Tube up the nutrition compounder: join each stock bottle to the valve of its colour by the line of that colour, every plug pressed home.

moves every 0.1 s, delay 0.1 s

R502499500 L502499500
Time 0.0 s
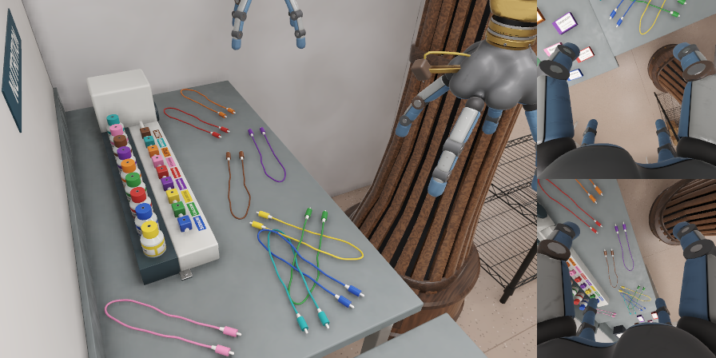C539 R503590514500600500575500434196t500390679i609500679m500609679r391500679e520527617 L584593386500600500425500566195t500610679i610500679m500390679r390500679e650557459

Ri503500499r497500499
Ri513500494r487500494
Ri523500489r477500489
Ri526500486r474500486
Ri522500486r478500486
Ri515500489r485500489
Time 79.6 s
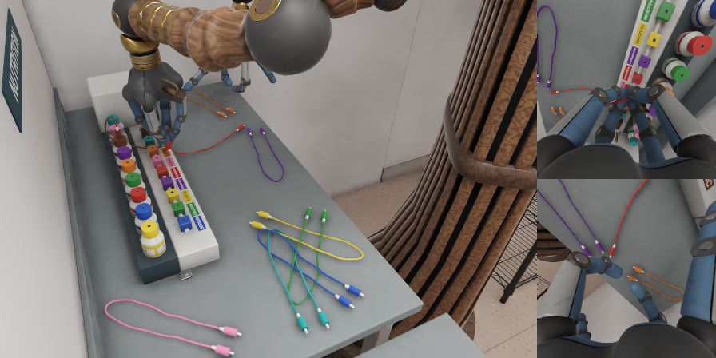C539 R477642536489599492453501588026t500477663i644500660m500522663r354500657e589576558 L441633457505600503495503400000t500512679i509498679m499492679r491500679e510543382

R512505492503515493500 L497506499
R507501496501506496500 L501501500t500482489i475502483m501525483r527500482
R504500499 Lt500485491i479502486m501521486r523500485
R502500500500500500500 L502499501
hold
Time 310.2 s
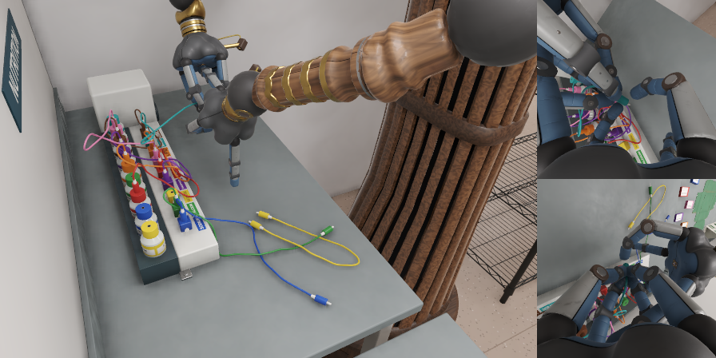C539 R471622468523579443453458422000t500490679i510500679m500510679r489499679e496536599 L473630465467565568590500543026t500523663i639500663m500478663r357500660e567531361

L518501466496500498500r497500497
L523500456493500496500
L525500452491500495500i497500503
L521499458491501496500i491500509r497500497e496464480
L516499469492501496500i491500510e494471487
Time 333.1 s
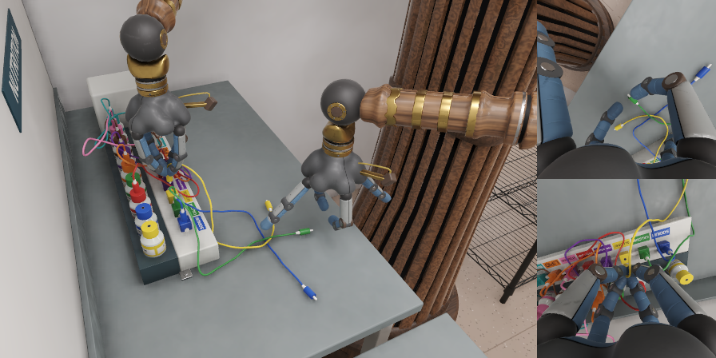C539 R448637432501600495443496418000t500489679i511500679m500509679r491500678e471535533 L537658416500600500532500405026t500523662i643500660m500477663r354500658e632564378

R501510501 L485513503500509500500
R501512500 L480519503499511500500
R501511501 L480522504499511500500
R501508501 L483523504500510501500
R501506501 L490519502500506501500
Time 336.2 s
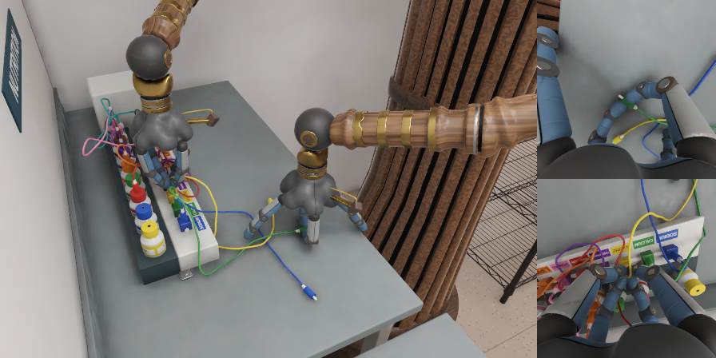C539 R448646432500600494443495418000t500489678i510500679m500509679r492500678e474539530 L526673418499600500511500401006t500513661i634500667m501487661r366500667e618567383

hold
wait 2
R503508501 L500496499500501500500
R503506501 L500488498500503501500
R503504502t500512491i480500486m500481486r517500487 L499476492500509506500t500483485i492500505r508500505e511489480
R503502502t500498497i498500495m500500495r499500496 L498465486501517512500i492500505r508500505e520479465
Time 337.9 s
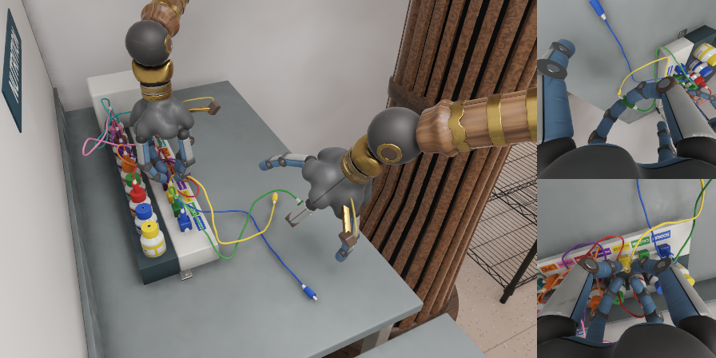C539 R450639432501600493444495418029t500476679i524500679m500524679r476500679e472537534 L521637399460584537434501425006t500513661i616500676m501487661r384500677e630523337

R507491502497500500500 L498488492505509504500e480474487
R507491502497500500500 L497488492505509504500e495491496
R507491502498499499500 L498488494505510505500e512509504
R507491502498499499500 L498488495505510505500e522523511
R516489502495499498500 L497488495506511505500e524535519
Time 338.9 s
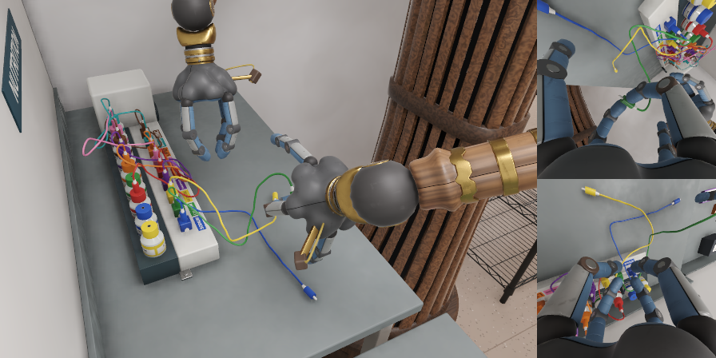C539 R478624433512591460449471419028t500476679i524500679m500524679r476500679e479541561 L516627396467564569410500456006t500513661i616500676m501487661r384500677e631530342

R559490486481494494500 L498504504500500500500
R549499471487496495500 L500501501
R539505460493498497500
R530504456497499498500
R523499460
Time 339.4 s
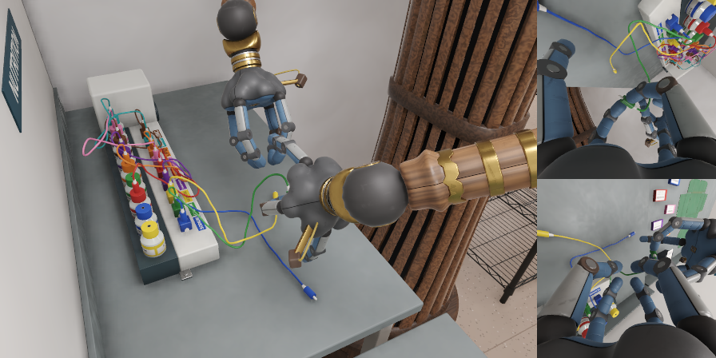C539 R505622418522577440452455425028t500476679i524500679m500524679r476500679e492553566 L515629397467564569410500457006t500513661i616500676m501487661r384500677e629533343

R516492469 L501500502
R511487479 L501499503
R508489489m502500500
R505493495 Lm496527476
Rm502500500
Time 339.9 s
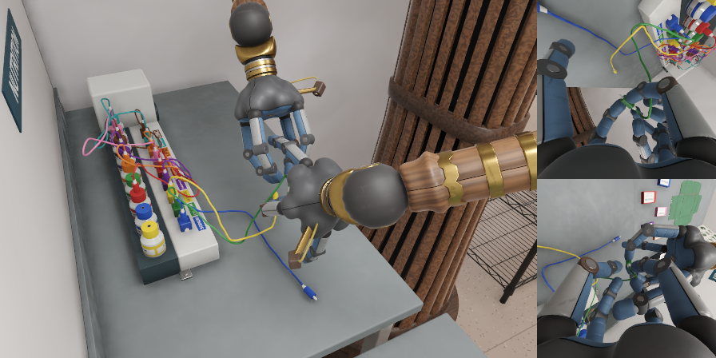C539 R511618404522577440451455425028t500476679i524500679m499524679r476500679e494558552 L515629397467564569410500457006t500513661i616500676m502487661r384500677e629533343

hold
Rm502500500
hold
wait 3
R500499502 L500499502
R500499503 L500499503
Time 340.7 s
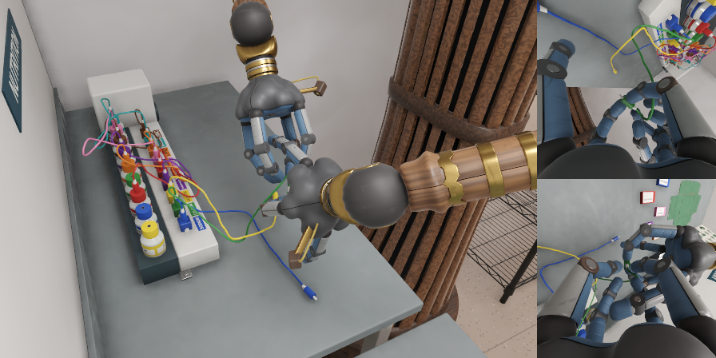C539 R512618404522577440451455425028t500476679i524500679m500524679r476500679e495558551 L515629397467564569410500457006t500513661i616500676m501487661r384500677e629533343

hold
Rm501499499
hold
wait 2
R502501499500500501500m500501501
R503504497t500503500i497500500m500499501r503500500
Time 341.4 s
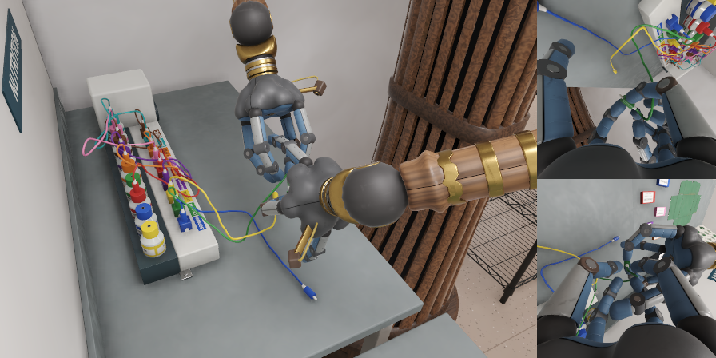C539 R511618404522577440451455425027t500476679i524500679m500523678r476500679e495558551 L515629398467564569410500457006t500513661i616500676m501487661r384500677e629533343

R505507495t500506500i495500500m500497501r505500500
R505509493501500501500m500495500r506500500
R504507495t500506500i495500500m500495500r506500500 Lt500482485m499527476
R503504497t500506500i495500500m500495500r506500500
R501502500t500506500i495500500m500495501r506500500
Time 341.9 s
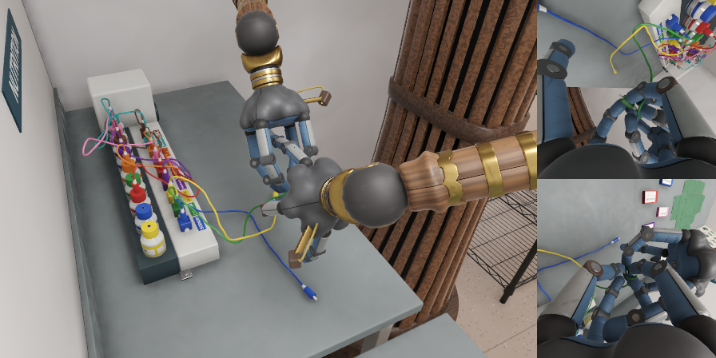C539 R514621401521578441452455424015t500484679i518500679m500518679r482500679e496559547 L515629398467564569410500457006t500513661i616500676m502487661r384500677e629533343

Rt500506499i494500499m500495500r506500499
Rt500506500i494500500m500495500r507500500
Rt500500499i495500500m500494499r506500499
Ri494500500m500494499r507500499
Ri498500499m500493499r509500500
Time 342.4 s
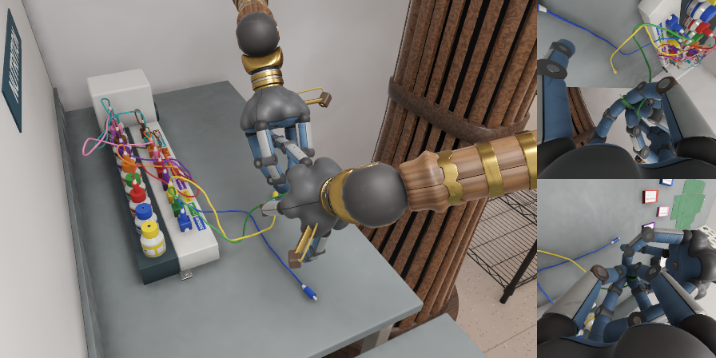C539 R514622401521578441452455424005t500488680i512500680m499512680r489500680e496560547 L515629398467564569410500457006t500513661i616500676m502487661r384500677e629533343

Rt500505498i493500496m501494497r507500496
Rt500513493i482500488m501484489r518500487
Rt500520489i471500481m500475481r528501478
Rt500521487i468500478m500471479r531500476
hold
hold
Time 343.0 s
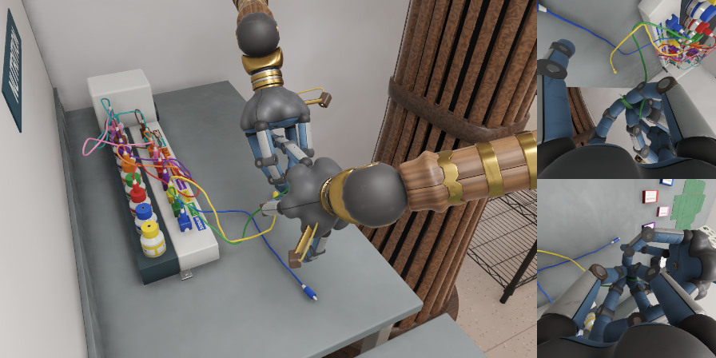C539 R514622401521578441452455424000t500490678i511500679m499509678r491500680e496560547 L515629398467564569410500457006t500513661i616500676m503487661r384500677e629533343

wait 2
Lt500489490i508500497m497519483r492500496
Lt500501497i516500492m497504495r483500491
Lt500509501i522500487m497492501r478500487
Lt500510502i520500486m497489502r481500487
R501499502 Lt500509503i515500488m498489503r485500489
Lt500503501i509500493m500494502r485500488
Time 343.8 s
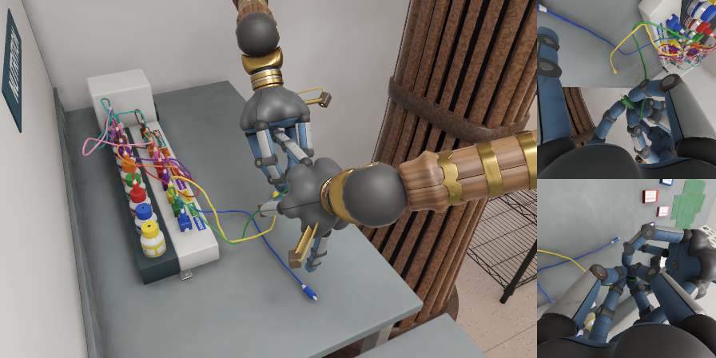C539 R514622401521578441452455424000t500490678i511501679m499509678r491500680e496559547 L515629398467564569410500457019t500520662i637500665m500482661r369500669e629533343

Lm500499500r484500487
Lm500501500r483500485
Lt500499500r482500484
L500497502r479500481
L500498502r480500481
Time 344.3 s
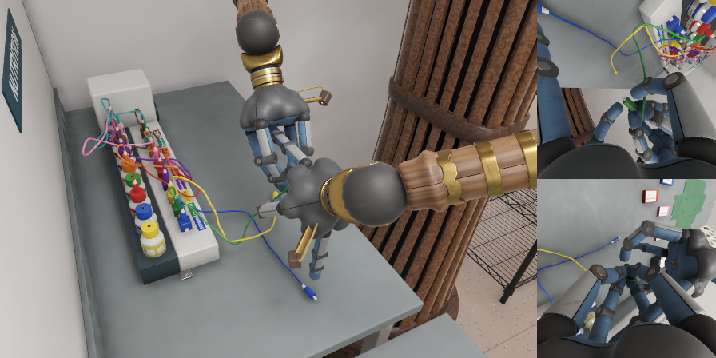C539 R513621401521578441452456424000t500490678i511501679m499509678r491500680e496559547 L515629397467565568410500457027t500523663i646500658m500477663r365500667e629532343

L501499500
L503500497r483500484
L505502491501500500500r483500483
L511502479499500499500r484500484
L516502467496500498500r487500487
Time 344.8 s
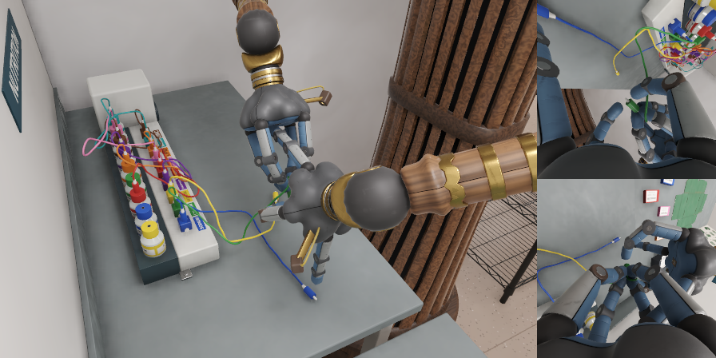C539 R513621401521578441452456424000t500490678i511501679m499509678r491500680e496559546 L516631395468566568410500457026t500523663i646500658m500477663r356500658e629532343

L522501457493500497500r488500486
L524499453490500496500r503500504
L521498460490500495500r507500508e505478488
L515499471492500496500r510500510e502485492
L508499485r507500507e498491495
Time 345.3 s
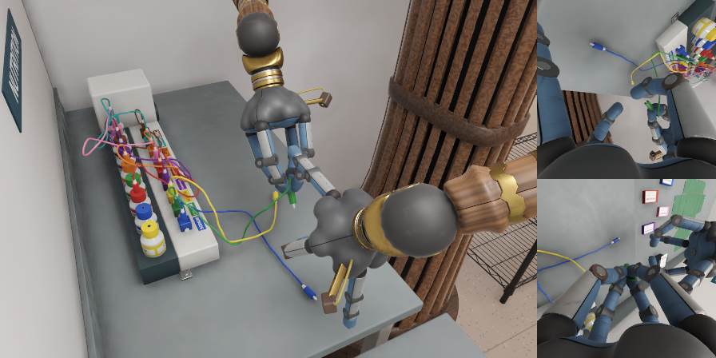C539 R514622401521578441452455424000t500490678i511501679m499509678r491500680e496559547 L527632373472576558410500457026t500523663i646500658m500477663r347500651e635522337

L503499495498501499500e496496497
L500499501
hold
hold
hold
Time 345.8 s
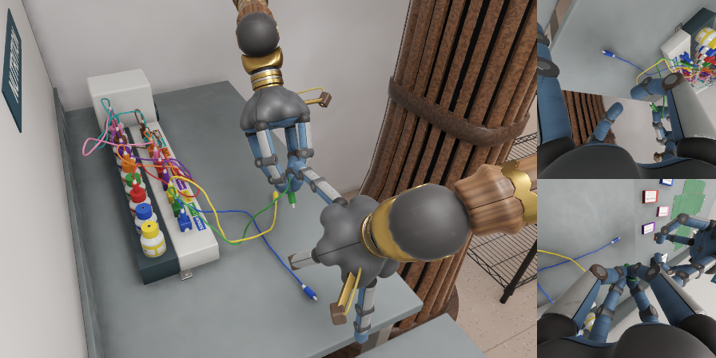C539 R514622401521578441452455424000t500490678i511501679m499509678r491500680e496560547 L528632368474579555410500457026t500523663i646500658m500477663r354500658e635519336

R493498506502500501500 L504497495
R482497511504500502500e485489500 L507496490
R467496519507499503500e475480501 L506498495497501499500
R455496527510498504500 L502502507494504498500
R445494533513498505500 L494508531491506496500
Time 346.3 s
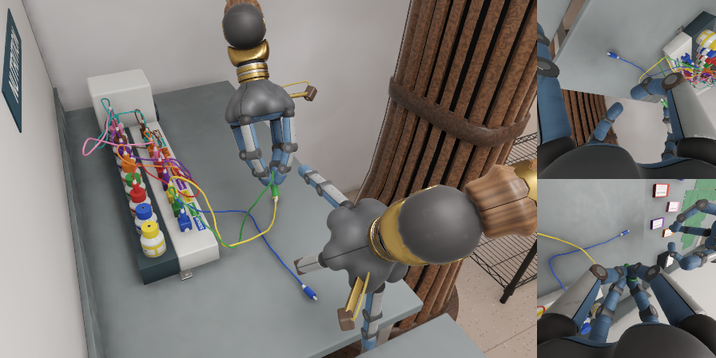C539 R503621406518583447454460421000t500490678i511501679m499509678r491500680e491555548 L531631366475581553409500458026t500523663i646500658m500477663r354500658e636518335

R439493535514498506500 L487515553489508495500
R438493535515497506500e465464497 L483518566487509495500e438493497
R438494536515497506500e467463494 L482519571486509496500e430500504
R439493535515498506500e471465493 L481519572485509496500e426508514
R440493534515498506500e475468491 L481519572486509497500
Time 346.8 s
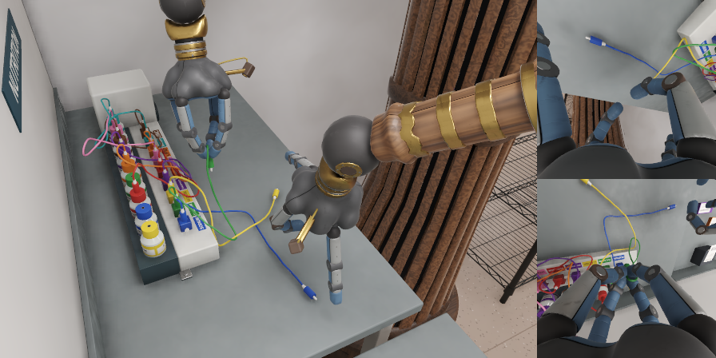C539 R470619426511595471461477411000t500490678i511501679m499509678r491500680e474538549 L523641396490592537404500473026t500523663i646500658m500477663r354500658e610513333

R442495529514498506500e478470485 L483519570486509498500
R444499522513498506500e481473479 L484518566486509498500
R450504511511499505500 L484517562487508499500
R455509500509499504500 L485516558488507499500
R462513493506499504500 L487515554489507500500
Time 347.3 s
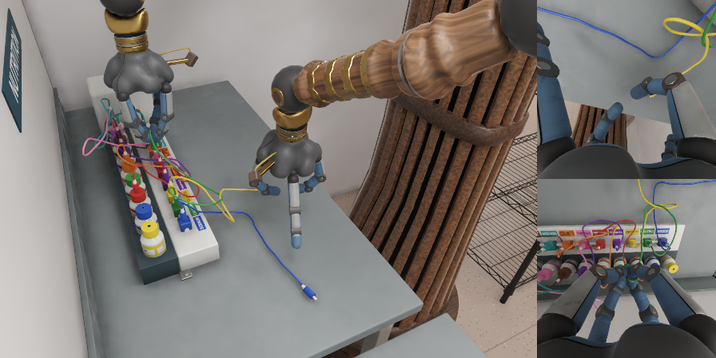C539 R439619437502600494466495406000t500490678i511501679m499509678r491500680e463523542 L513652431499599514401500489026t500523663i646500658m500477663r354500658e574525351

R471515490504499503500 L489513547490506500500
R481514491 L492510537492505500500
R492510495 L496505522
R500505498 L499502509499501501500
R503501499
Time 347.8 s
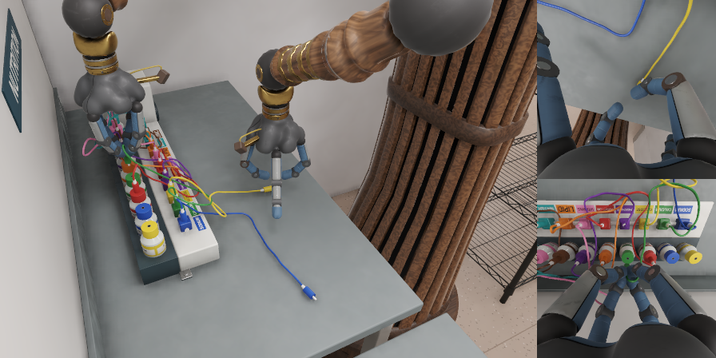C539 R426626434500600500467500406000t500490678i511501679m499509678r491500680e463522527 L508658450501600500400501498026t500523663i646500658m500477663r354500658e554533373

hold
hold
hold
hold
hold
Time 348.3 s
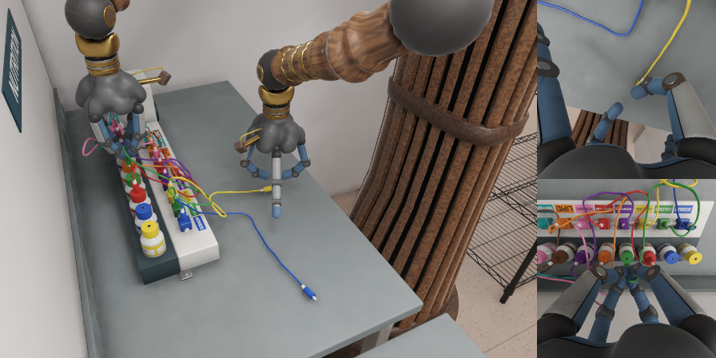C539 R426626434500600499467499406000t500490678i511501679m499509678r491500680e463523527 L508658450500600500400500498026t500523663i646500658m500477663r354500658e554533374

hold
hold
R502498498e499497493 L502499499
Re499497493 L502499498
R502499499
hold
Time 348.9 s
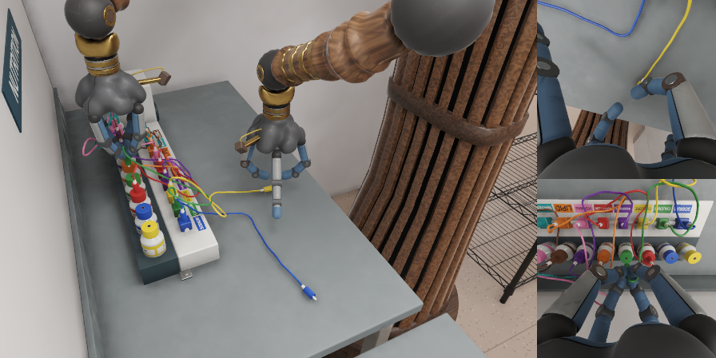C539 R426626433499600499467499406000t500490678i511501679m499509678r491500680e463522527 L508658449500600500400500498026t500523663i646500658m500477663r354500658e554533373

hold
R502501501 L501499501500494500500
R502505501 L501500502500486500500
R502509501 L500500503500474500500
R502512501 L499499504500463501500
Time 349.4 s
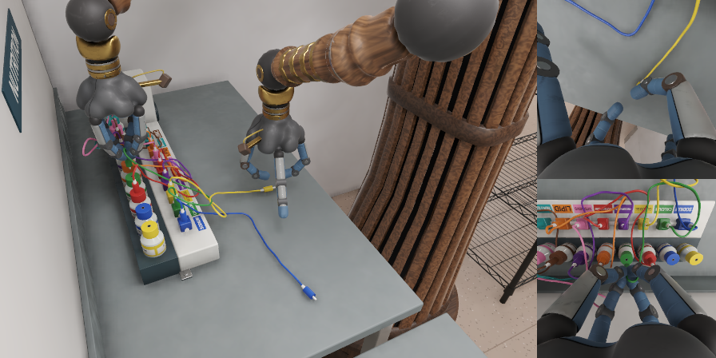C539 R426628434500600499467499406000t500490678i511501679m499509678r491500680e463523527 L508658450501600500401501483026t500523663i646500658m500477663r354500658e556535373

R502511501 L499499505499455501500
R502509500 L499500506499451500500
R501506500 L499500506500450500500
R501505501 L498500506500450501500
R502505500 L498500507499451501500
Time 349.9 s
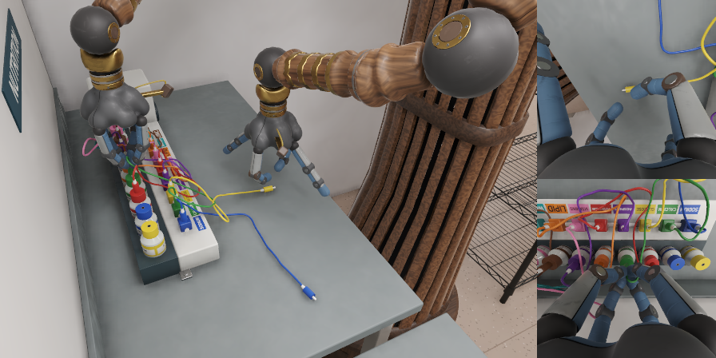C539 R427633434500600499467499406000t500490678i511501679m499509678r491500680e465525525 L507658453501600500451501413026t500523663i646500658m500477663r354500658e569549378

R502504500 L499500506499453501500
R502503500 L499500505500460501500
L499500504500469501500
R502503500 L500499502499482500500
L500499500499492500500
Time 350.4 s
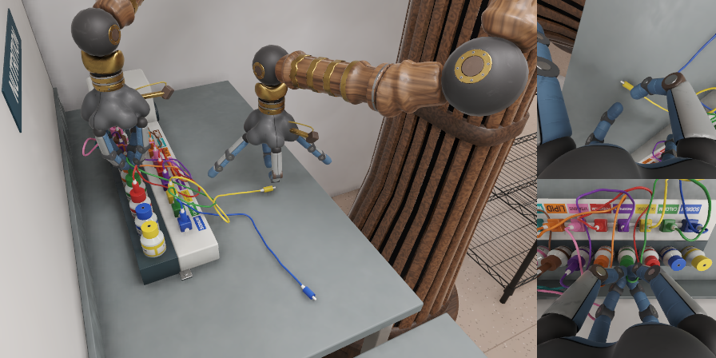C539 R427634434499600499467499406000t500490678i511501679m499509678r491500680e465526525 L506658456500600500523500403026t500523663i646500658m500477663r354500658e581561388

hold
L501500500500500501500
hold
hold
R502504500 L501504500500502500500
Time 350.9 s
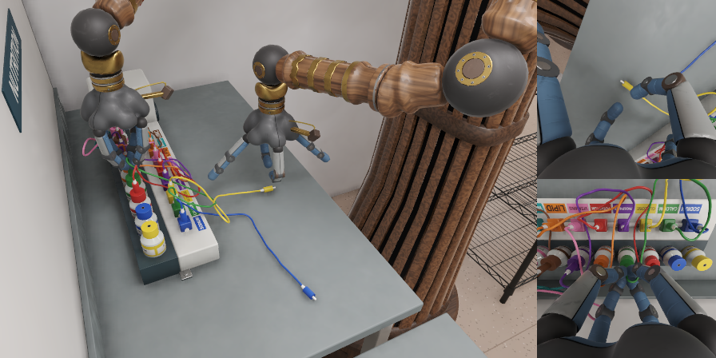C539 R426634434499600499467499406000t500490678i511501679m499509678r491500680e465526525 L506658456500600500527500404026t500523663i646500658m500477663r354500658e582562389

R502505500 L501511500500503500500
R503508500 L500520501500505500500
R503510501 L500526501500506500500
R502509501 L501526501500505500500
R503511501 L501522500500504500500
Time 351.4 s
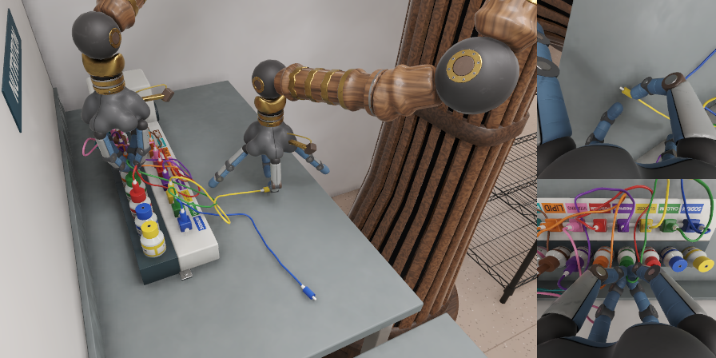C539 R427635434499600499467499406000t500490678i511501679m498509678r491500680e466527524 L505668456500600499519499402026t500523663i646500658m500477663r354500658e580563392

L501515500
L500509500
L500504500
hold
hold
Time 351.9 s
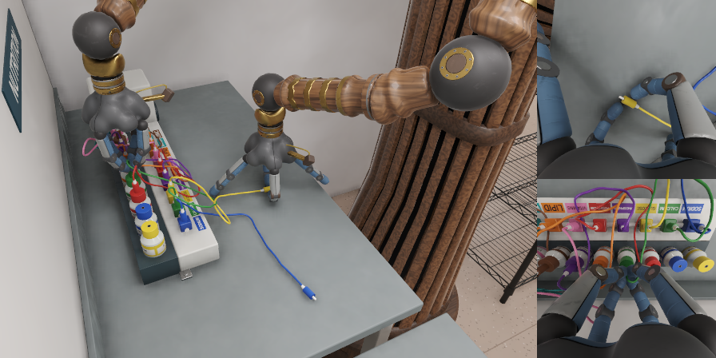C539 R427635434499600499467499406000t500490678i511501679m498509678r491500680e466527524 L505674456500600499517499401026t500523663i646500658m500477663r354500658e579563395

Lt500495500m500505500
hold
Lt500495500m500505500
Lt500495500m500505500
L501500500t500495500m500505500
Lt500495500m500505500
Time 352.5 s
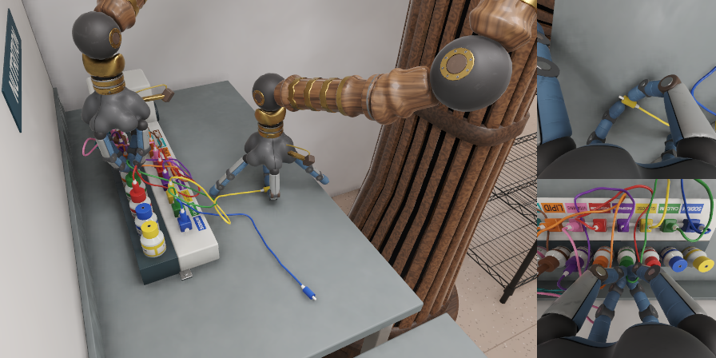C539 R427635434499600499467499406000t500490678i511501679m498509678r491500680e466527524 L505674456500600500517499401014t500517663i646500658m500483663r354500658e579564395

Lt500497497m500505496
Lt500490491i497500503m500516487r504500504
Lt500484485i493500506m500525477r507500506
Lt500482484i491500508m500527475r508500506
Lt500482485i492500506m500526477r508500506
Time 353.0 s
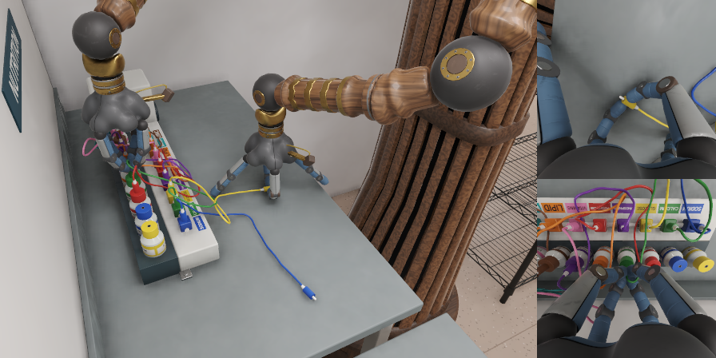C539 R427635434499600499467499406000t500490678i511501679m498509678r491500680e466527524 L506674456500600500517499401007t500513662i643500660m500486661r357500660e579564395

Li492500506m499525478r508500506
Li492500505r508500506
Li494500504r508500506
L500501500500500501500
Li496500503r508500505
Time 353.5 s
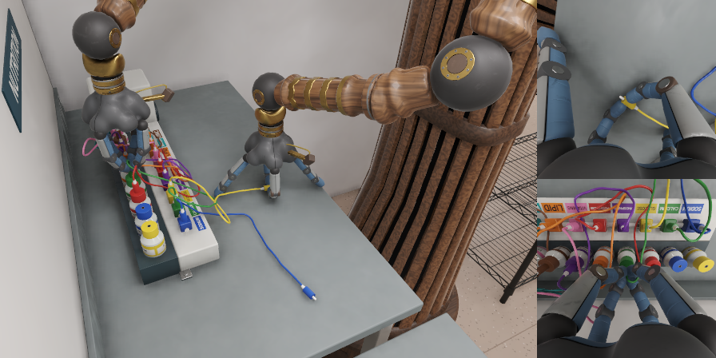C539 R427635434499600499467499406000t500490678i511501679m498509678r491500680e466527523 L506673456501600500517500401006t500513661i633500668m501487661r364500666e579563395

Lr508500505
L500502499
Lr508500505
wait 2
R503509501e502501494 Lr508500505
R503507501t500519488i470499479m502472480r530500478e501500495
R503505501t500511492i479499486m502482487r520500485 L501501500
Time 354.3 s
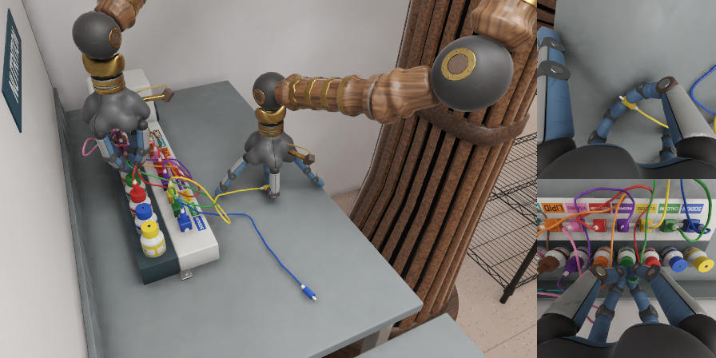C539 R427635434499600499467499406000t500490678i511501679m498509678r491500680e466526523 L505673456500600500517500401006t500513661i634500668m501487661r367500668e579563395

R503502501t500497498i498499495m502500496r501500495 L501498499
R503500501t500487500i511499499m502513500r487500499 L500490497500502501500
R503496501t500486501i513499500m502515501r485500500 L499480493500506503500t500482485m498525479r508500505
R503487501t500488502i514500502m501515503r484500502 L496469482500515508500r508500504
R505479501499501500500t500496501m500507502r493500501 L493462472501524513500
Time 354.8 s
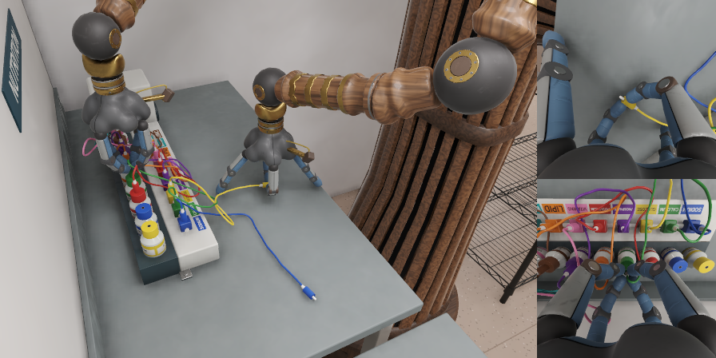C539 R427635434500600499467499406018t500480678i518500677m500518677r483500678e465526524 L505669455498600500512500401006t500513661i628500671m501487661r374500672e581562391

R512475502496503500500i503500502m500502501 L491463463503531515500r505500502e509465439
R519475504493505499500t500501500i499500500m500499500 L489467458504535516500r505500502e509456436
R526480507490508498500r501500500e499499539 L489471459506534516500e510453440
R533487510486510497500e499496546 L490474464507531513500e506451448
R538492512484511496500i499500500e501494550 L490475466508529512500e497447455
